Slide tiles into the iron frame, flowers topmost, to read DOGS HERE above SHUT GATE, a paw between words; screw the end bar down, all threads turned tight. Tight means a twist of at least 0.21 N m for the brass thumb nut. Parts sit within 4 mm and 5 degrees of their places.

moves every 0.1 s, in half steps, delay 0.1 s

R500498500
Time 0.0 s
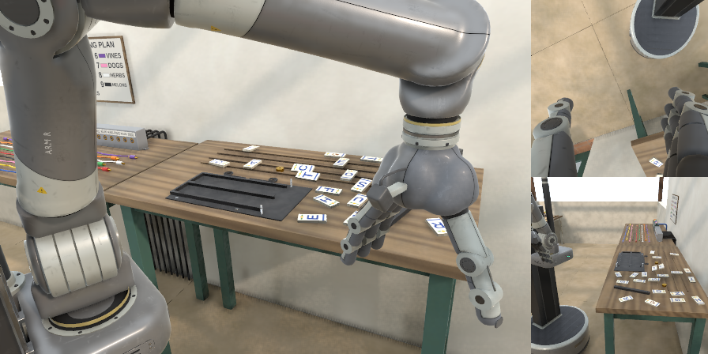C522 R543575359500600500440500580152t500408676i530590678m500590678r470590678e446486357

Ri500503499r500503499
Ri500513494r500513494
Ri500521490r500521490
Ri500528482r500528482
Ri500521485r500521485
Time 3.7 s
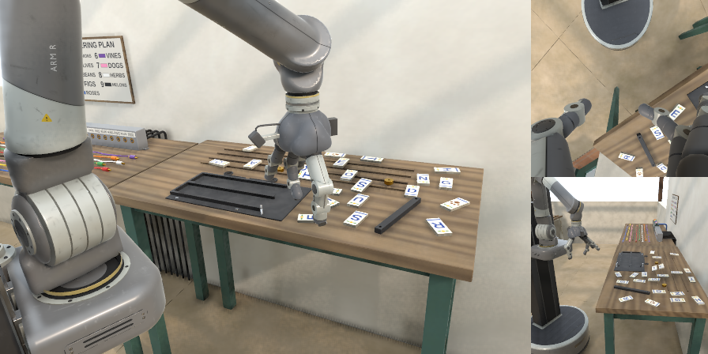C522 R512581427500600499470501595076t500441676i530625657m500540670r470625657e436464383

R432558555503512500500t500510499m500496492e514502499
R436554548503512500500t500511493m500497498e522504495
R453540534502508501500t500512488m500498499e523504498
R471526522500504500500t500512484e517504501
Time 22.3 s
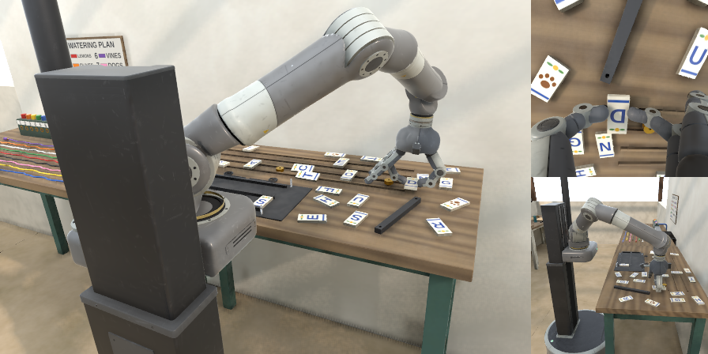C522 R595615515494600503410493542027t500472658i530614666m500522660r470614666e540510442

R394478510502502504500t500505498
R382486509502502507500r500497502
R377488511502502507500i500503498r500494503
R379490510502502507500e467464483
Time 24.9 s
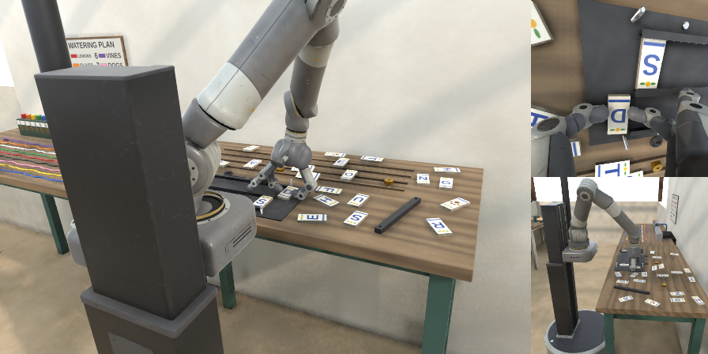C522 R508621523482598510414479547027t500472657i530604673m500523661r470595676e522488442

R505498510t500496500i500509494m500507499r500514492
R496498517i500511492r500520489
R485498524i500518487r500520488
R467498527i500513490r500517488
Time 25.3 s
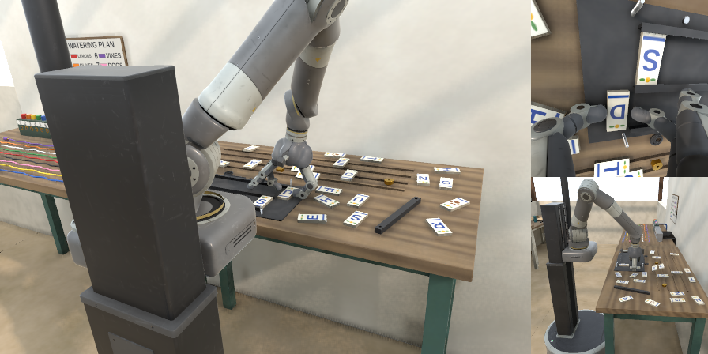C522 R508621526482598510414479547038t500468657i530608670m500529660r470605671e522488444

R457498526t500499501r500511491
R462498520i500506495r500508494
R473498514i500505495
R486498507t500500501i500504496r500502498
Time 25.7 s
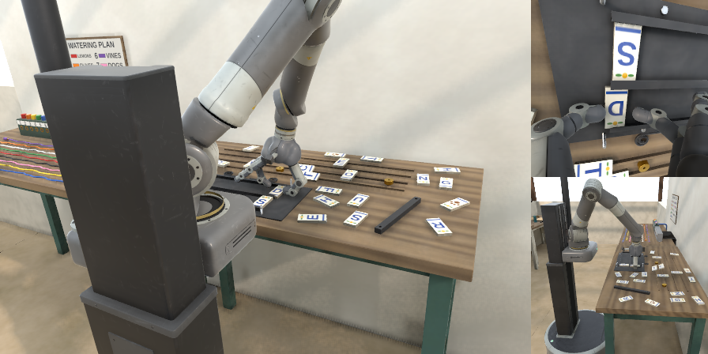C522 R500621531482598510414480547040t500467658i530620661m500530660r470622659e520488451

hold
Ri500503497
Ri500503497
Ri500503497
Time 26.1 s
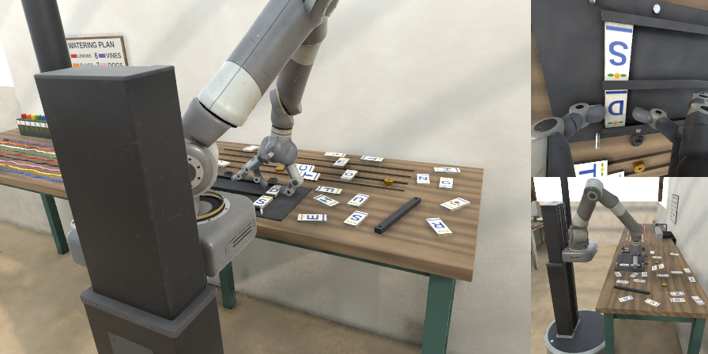C522 R498621532482598510414479547040t500467658i530620661m500530660r470624657e520487452

Ri500503497
R500498500i500503497
R500486500i500507494
R501472498500504500500t500501500i500507494
R512462492498518499500
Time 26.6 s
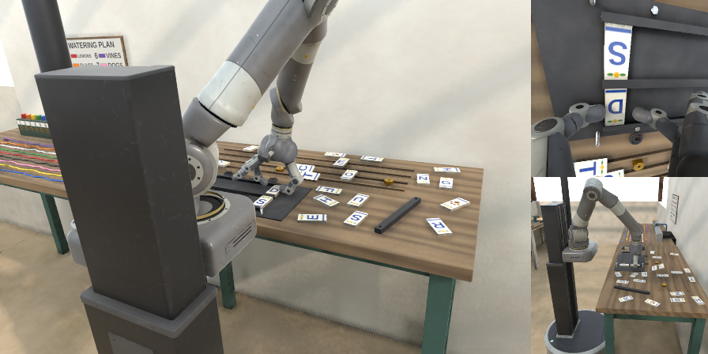C522 R498619532482598510414479547040t500467658i530620662m500530660r470624657e520487451

R524458484498538499500
R540466474497566497500
R555480466495588496500
R562488464495598496500
